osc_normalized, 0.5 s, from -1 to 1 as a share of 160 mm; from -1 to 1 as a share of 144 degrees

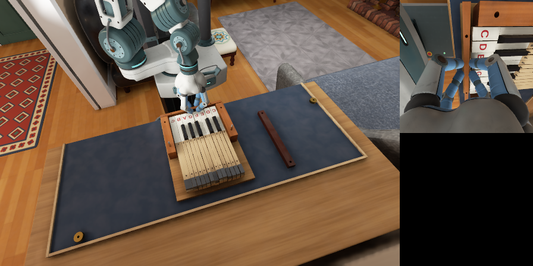R 257 11 67, 10 -3 -99, 69 -72 9, 22, tips 0 -20 156, 21 0 157, 0 21 157, -20 0 157. Base. Camera 751 -75 621, -55 11 -83, 29 96 -6

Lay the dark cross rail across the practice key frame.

[0.002, 0.002, 0.072, 0.002, 0.003, 0.002, 0.67, 0.000, 0.000, 0.000, 0.000, 0.000, 0.000, 0.000, 0.000, 0.000, 0.000, 0.000, 0.000, 0.000, 0.000, 0.000]
